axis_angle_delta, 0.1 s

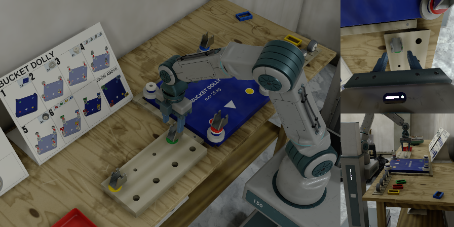R 210 -396 104, 0 0 -100, -1 100 0, 51. Base. Camera 955 283 1200, -51 -47 -72, -69 73 1

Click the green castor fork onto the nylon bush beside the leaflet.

position: -0.1 0.0 -3.2; rotation: -0.49 -0.46 0.74 0.7
base: 0.0 0.0 0.0
